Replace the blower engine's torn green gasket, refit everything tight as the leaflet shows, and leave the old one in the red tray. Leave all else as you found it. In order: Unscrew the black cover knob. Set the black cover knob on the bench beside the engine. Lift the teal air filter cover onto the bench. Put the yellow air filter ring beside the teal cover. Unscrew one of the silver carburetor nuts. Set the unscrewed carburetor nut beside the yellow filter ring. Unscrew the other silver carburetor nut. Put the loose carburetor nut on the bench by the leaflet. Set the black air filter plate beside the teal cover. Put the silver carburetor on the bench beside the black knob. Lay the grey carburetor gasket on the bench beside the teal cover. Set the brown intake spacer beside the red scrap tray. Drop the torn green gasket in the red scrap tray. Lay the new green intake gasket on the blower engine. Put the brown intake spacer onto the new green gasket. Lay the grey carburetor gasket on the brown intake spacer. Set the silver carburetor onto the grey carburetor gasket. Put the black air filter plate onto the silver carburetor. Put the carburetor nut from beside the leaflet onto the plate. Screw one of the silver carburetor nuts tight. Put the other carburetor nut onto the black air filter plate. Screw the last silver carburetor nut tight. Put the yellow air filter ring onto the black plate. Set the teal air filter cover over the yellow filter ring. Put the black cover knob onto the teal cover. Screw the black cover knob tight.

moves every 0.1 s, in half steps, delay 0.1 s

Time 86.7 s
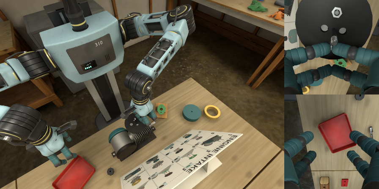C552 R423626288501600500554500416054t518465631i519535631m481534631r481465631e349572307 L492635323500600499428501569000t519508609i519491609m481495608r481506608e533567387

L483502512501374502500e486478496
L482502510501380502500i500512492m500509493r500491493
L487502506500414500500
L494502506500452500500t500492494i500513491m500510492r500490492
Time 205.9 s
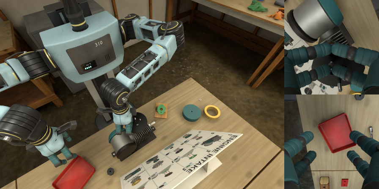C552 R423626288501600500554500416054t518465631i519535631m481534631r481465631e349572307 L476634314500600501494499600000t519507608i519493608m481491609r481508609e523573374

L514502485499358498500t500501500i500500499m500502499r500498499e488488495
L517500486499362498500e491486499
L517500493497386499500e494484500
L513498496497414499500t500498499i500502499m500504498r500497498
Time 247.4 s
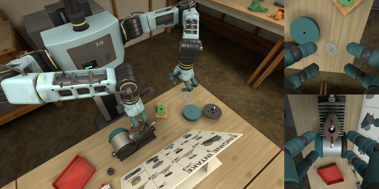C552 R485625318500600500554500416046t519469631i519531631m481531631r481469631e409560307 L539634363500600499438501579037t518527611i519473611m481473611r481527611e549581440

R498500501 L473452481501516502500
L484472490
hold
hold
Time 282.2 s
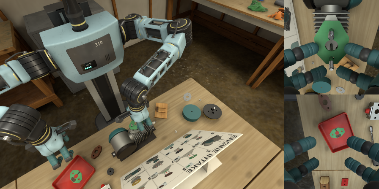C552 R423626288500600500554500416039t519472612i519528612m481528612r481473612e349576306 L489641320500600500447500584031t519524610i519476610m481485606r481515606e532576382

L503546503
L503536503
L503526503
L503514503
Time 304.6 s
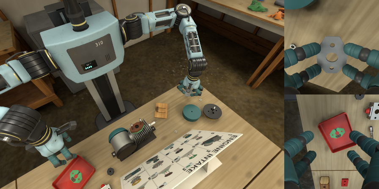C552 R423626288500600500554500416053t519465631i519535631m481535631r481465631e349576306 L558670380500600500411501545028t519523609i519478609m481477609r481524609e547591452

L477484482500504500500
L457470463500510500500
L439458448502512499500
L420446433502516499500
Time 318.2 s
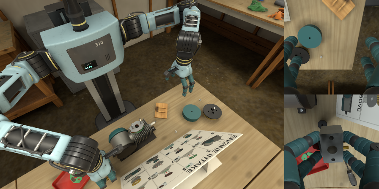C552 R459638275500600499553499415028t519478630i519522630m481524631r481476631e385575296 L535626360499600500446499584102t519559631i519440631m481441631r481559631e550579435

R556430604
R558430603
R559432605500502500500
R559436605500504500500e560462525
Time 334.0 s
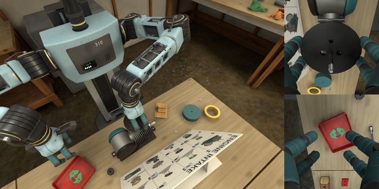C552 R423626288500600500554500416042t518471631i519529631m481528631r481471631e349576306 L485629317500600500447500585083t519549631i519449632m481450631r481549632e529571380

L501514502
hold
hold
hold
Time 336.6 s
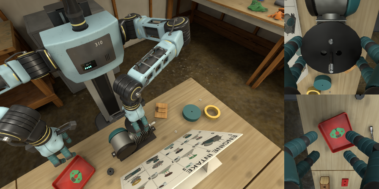C552 R423626288500600500554500416042t518471631i519529631m481528631r481471631e349576306 L485634317500600500447500585085t519550631i519449631m481449631r481550631e529573380

Lt500505500i500495500m500495500r500505500
Lt500509500i500492500m500492500r500508500
Lt500506500i500495500m500495500r500506500
L499500503i500498500
hold
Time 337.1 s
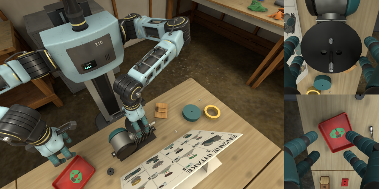C552 R423626288500600500554500416042t518471631i519529631m481528631r481471631e349576306 L485634317500600500447500585100t519558631i519442631m481442631r481557631e529573380

hold
L501496504
L501486504
L503472503
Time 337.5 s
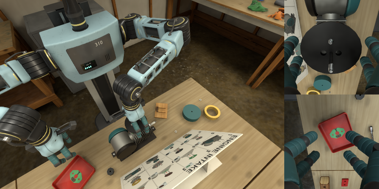C552 R423626288500600500554500416042t518471631i519529631m481528631r481471631e349576306 L485634317500600500447500585100t519559631i519442631m481442631r481558631e529573380

L514456504500512500500
L531448505500526500500
L559462508500554500500e521492527
L586486513500576500500e532506536
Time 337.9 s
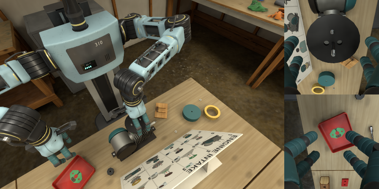C552 R423626288500600500554500416042t518471631i519529631m481528631r481471631e349576306 L488627318500600500454500589100t519559631i519442631m481442631r481558631e530572381

L601524514500592500500e541522542
L605556515500596500500
L601582514500592500500
L595598514500586500500
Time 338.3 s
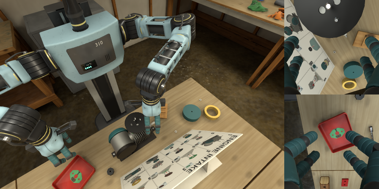C552 R423626288500600500554500416042t518471631i519529631m481528631r481471631e349576306 L504631319500600500502500600100t519559631i519442631m481442631r481558631e536574388

L590604513500582500500
L588606512499582498500
L588606512499580498500e515544520
Re502496499 L584604513499578498500
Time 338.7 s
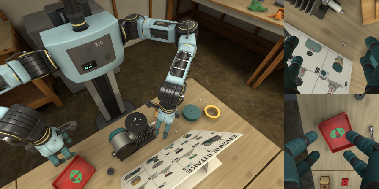C552 R423626288500600500554500416042t518471631i519529631m481528631r481471631e349576306 L519648320499600500547500588100t519559631i519442631m481442631r481558631e541583393

L577592511499570498500
L566578510499560498500
L549560508497546499500
L533540506497532499500
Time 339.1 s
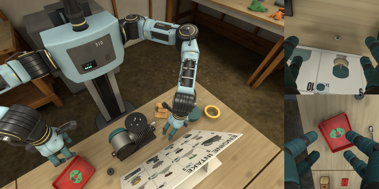C552 R423626288500600500554500416042t518471631i519529631m481528631r481471631e349575306 L531663322499600501577500563100t519559631i519442631m481442631r481558631e543589395

L518520503
hold
L501502502500502500500
hold
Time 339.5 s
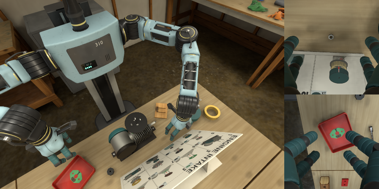C552 R423626288500600500554500416042t518471631i519529631m481528631r481471631e349575306 L534667322500600500584500555100t519559631i519442631m481442631r481558631e543592396

hold
hold
L497500505t500488500i500511500m500512500r500489500
L496500508
L495502510t500488500i500511500m500511500r500489500
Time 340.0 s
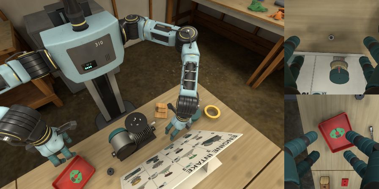C552 R423626288500600500554500416042t518471631i519529631m481528631r481471631e349575306 L534667322500600500584500555090t519553631i519446632m481447631r481554632e543592396

L495502510t500489491i500511493m500511492r500490494
L495504510t500486485i500511488m500512487r500489488
L493504511t500485483i500517482m500517482r500484483
L493506511t500488487i500514485m500514485r500485484
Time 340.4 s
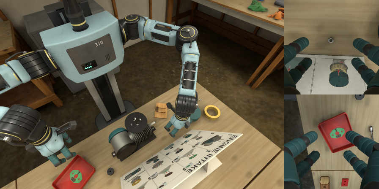C552 R423626288500600500554500416042t518471631i519529631m481528631r481471631e349575306 L533668324500600500584500555059t519536621i519461624m481461623r481540625e544592397

L493508511t500491491i500511488m500510489r500489488
L493510511t500491495i500509493m500509493r500491492
L492514513t500490498i500508496m500508497r500492496
L492516513t500496499i500510498m500510498r500490498
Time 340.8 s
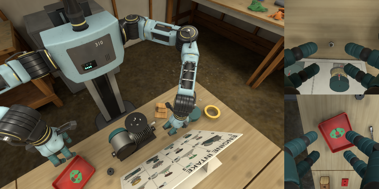C552 R423626288500600500554500416042t518471631i519529631m481528631r481471631e349575306 L532669325500600500584500555031t519523609i519475610m481475610r481525610e544592398

L492518515t500495500i500506499m500506499r500494499
L492518513i500505500m500505500r500495500
L492518513t500498500i500502499m500502499r500498499
L493518511i500501500m500501500r500499500
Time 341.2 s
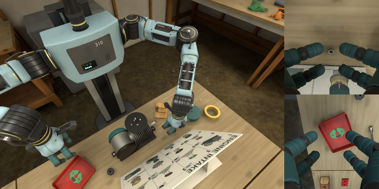C552 R423626288500600500554500416042t518471631i519529631m481528631r481471631e349575306 L531672327500600500584500555018t519517609i519483609m481483609r481518609e545593399

L496518508t500499500i500501500r500499500
L499518504r500499500
L499518503
L498518501
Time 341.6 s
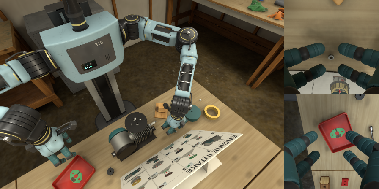C552 R423626288500600500554500416042t518471631i519529631m481528631r481471631e349575306 L530675328500600500584500555016t519516609i519484609m481483609r481517609e545595399

L498518501
L500516500
L501514502
L501512502
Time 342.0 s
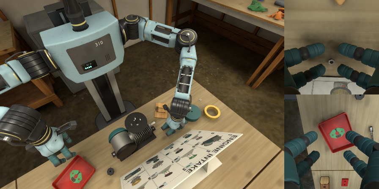C552 R423626288500600500554500416042t518471631i519529631m481528631r481471631e349575306 L530679328500600500584500555015t519516609i519484609m481483609r481516609e544596398

L499510503
L499508503
L499506503
L501506502
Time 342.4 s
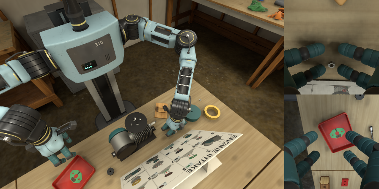C552 R423626288500600500554500416042t518471631i519529631m481528631r481471631e349575306 L530680328500600500584500555015t519516609i519484609m481483609r481516609e544597398

L501504502
hold
hold
L499500503
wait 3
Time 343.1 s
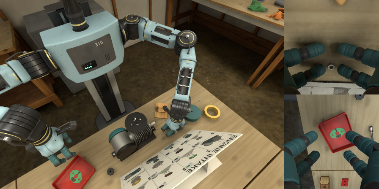C552 R423626288500600500554500416042t518471631i519529631m481528631r481471631e349575306 L530681328500600500584500555015t519516609i519484609m481483609r481516609e544598398

Lt500495500i500505500m500505500r500495500
hold
Lt500495500i500505500m500505500r500495500
Lt500495500i500505500m500505500r500495500
Lt500495500i500505500m500505500r500495500
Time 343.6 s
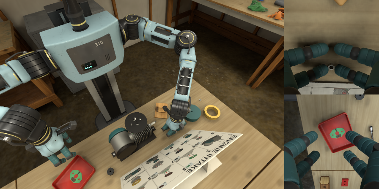C552 R423626288500600500554500416042t518471631i519529631m481528631r481471631e349575306 L530681328500600500584500555005t519510609i519489609m481488609r481512609e544598398

Lt500495500i500505500m500505500r500495500
Lt500496500i500505500m500499500r500501500
L501496502t500500499i500501499m500501499r500498499
L501490502t500498498i500503497m500503498r500497498
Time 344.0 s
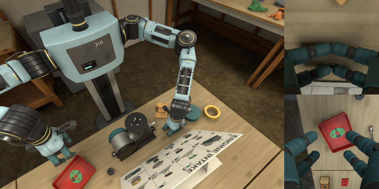C552 R423626288500600500554500416042t518471631i519529631m481528631r481471631e349575306 L530681328500600500584500555000t519506610i519493610m481491609r481509609e544598398

L501480502i500503498
L499472503t500498499r500497499
L499460503
L499452503
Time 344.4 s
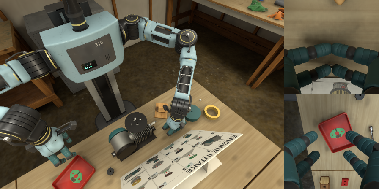C552 R423626288500600500554500416042t518471631i519529631m481528631r481471631e349575306 L530678328500600500584500555000t519506609i519493609m481492609r481508609e544597399

L499452503
L501460502
Lt500499499i500502498
L501488502
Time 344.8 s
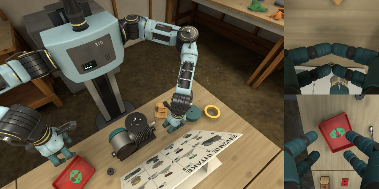C552 R423626288500600500554500416042t518471631i519529631m481528631r481471631e349575306 L530671328500600500584500555000t519506609i519493609m481492609r481508609e545594400

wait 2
Li500501499
hold
L496494499499496498500t500499499
L491486499499490498500
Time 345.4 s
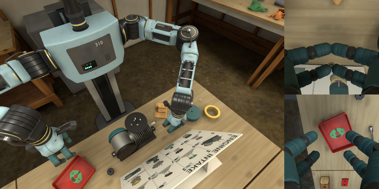C552 R423626288500600500554500416042t518471631i519529631m481528631r481471631e349575306 L530670328500600500584500555000t519506609i519493609m481492609r481508609e545593400

L482472495500476500500
L470454491500458500500
L455434485500438500500e494470481
L441412481500418500500e488458475
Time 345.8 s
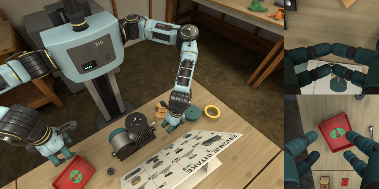C552 R423626288500600500554500416042t518471631i519529631m481528631r481471631e349575306 L527665327500600500574500567000t519506609i519493609m481492609r481508610e545592399

L432396478500402500500e484454469
L425388476500394500500e478450463
L422384472500390500500e472448459
L420382473500388500500e468446458
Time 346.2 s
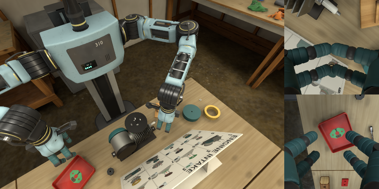C552 R423626288500600500554500416042t518471631i519529631m481528631r481471631e349575306 L516649323501600500529500596000t519506609i519493609m481492609r481508610e543585395

L420386473500386500500e463448457
L420392473500386500500e456446453
L422408472500386500500e454454456
L420428473498386501500e450456455
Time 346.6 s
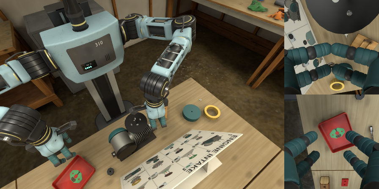C552 R423626288500600500554500416042t518471631i519529631m481528631r481471631e349575306 L503630318501600500466500594000t519506609i519493609m481492609r481508610e537576388

L421450475498386501500e451466457
L421466475498386501500e449472459
L425480476498388501500e447478458
L428494477498394501500e447484460
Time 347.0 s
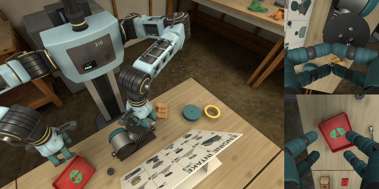C552 R423626288500600500554500416042t518471631i519529631m481528631r481471631e349575306 L490622313501600500416501555000t519506609i519493609m481492609r481508610e529569381

L440514481498410501500
L458538488498438501500
L477552495498464501500
L491554499
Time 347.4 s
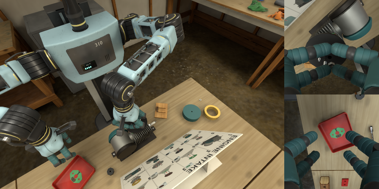C552 R423626288500600500554500416042t518471631i519529631m481528631r481471631e349576306 L481625310501600500401501510000t519506609i519493609m481492609r481508610e521568375

L498542501
L499524503
hold
hold
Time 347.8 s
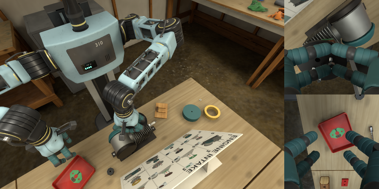C552 R423626288500600500554500416042t518471631i519529631m481528631r481471631e349576306 L480632309501600500400501506000t519506609i519493609m481492609r481508610e521571374

hold
L503502503501500502500
L506506505501498502500
L504508505
L503510503
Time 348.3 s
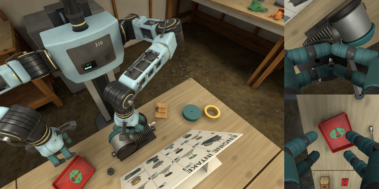C552 R423626288500600500554500416042t518471631i519529631m481528631r481471631e349576306 L480632310500600500400500506000t519506609i519493609m481492609r481508610e522571374

L501510504
L501508504
L501506504
hold
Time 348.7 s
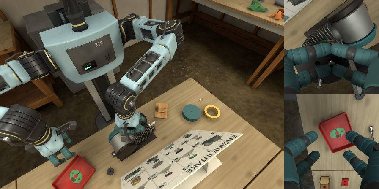C552 R423626288500600500554500416042t518471631i519529631m481528631r481471631e349576306 L480634310500600500400500505000t519506609i519493609m481492609r481508610e522572374

hold
L494502506500546500500e497502497
L488502508500590500500e496506495
L483502512500626500500m500503499e499510496
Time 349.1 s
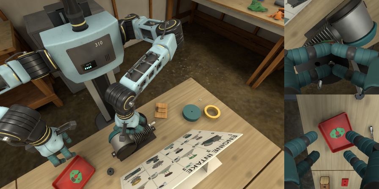C552 R423626288500600500554500416042t518471631i519529631m481528631r481471631e349576306 L480634310500600500401500516000t519506609i519493609m481492609r481508609e522572374

L481502514499640503500e504514499
L485502518499644503500e506516500
L488500521499644503500e509516501
L491502524500644500500e509514503
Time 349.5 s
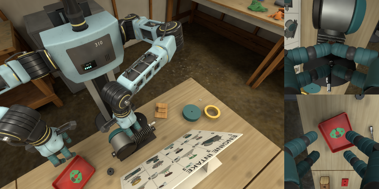C552 R423626288500600500554500416042t518471631i519529631m481528631r481471631e349575306 L477634312500600500440500580000t519506609i519493609m481492609r481508609e522574374

L495502525500644500500e513514506
L500502525500644500500e515516508
L504500526501638502500e515514508
L504500520501600502500
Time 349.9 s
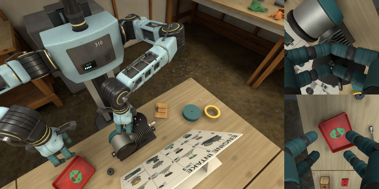C552 R423626288500600500554500416042t518471631i519529631m481528631r481471631e349575306 L476634315500600500517500599000t519506609i519493609m481492609r481508609e524576375

hold
hold
hold
L499502504500502500500
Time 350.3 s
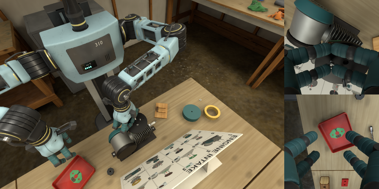C552 R423626288500600500554500416042t518471631i519529631m481528631r481471631e349575306 L477634316500600500548500588000t519506609i519493609m481491609r481508609e526577376

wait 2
Lt500500499i500501499
L499500503500492500500t500503500i500498499m500501499r500500499
L497500497500452500500t500506501i500496500m500498500r500503500
L494500489501404502500i500495501m500497500
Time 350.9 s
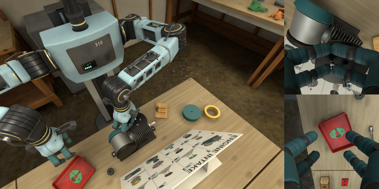C552 R423626288500600500554500416042t518471631i519529631m481528631r481471631e349575306 L477634316500600500548500588000t519507608i519492609m481491609r481508609e526577376

L497500484500368500500m500497500r500503500e484494488
L502500480500354500500i500498500e482488489
L506500479500350500500e482484491
L510498480500348500500e488486495
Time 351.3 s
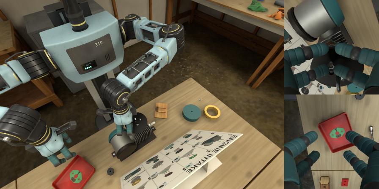C552 R423626288500600500554500416042t518471631i519529631m481528631r481471631e349575306 L476634314500600500489500599008t519512610i519488609m481489609r481511609e523576374

L516498484500346500500i500501500e490488495
L519498488499346498500e493488498
L521498493499348498500e499486504
L522498495499356498500e499486504
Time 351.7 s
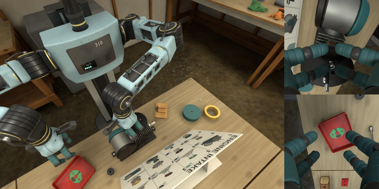C552 R423626288500600500554500416042t518471631i519529631m481528631r481471631e349575306 L478634311500600501417499556007t519512610i519488609m481488609r481511609e522574373

L517500501500396500500
L511500501500442500500
hold
hold
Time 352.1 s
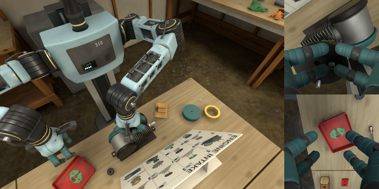C552 R423626288500600500554500416042t518471631i519529631m481528631r481471631e349576306 L481634310499600501400500494007t519512610i519489609m481488609r481511609e522572374

L499498504
hold
hold
hold
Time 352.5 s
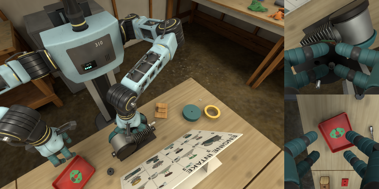C552 R423626288500600500554500416042t518471631i519529631m481528631r481471631e349576306 L481634310500600501400500492007t519512610i519489609m481488609r481511609e522572374

L501500502497500499500t500495499i500505500m500505500r500495500
hold
L499500504497502499500t500495500i500505500m500505500r500495500
L499500504500510500500t500497500i500502500m500501500r500499500
L493502504500550500500t500498498i500504497m500505497r500495497
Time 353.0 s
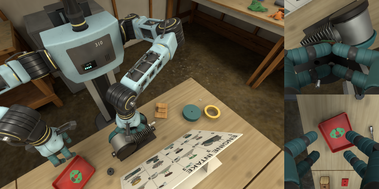C552 R423626288500600500554500416042t518471631i519529631m481528631r481471631e349575306 L481634310500600500400500492000t519507609i519493609m481491609r481508609e522571374

L485502507500594500500t500499499i500502498m500503498r500497498
L480500510500630500500t500499499i500503498m500504498r500496498e498514494
L479500513500648500500e499510496
L481502519500652500500
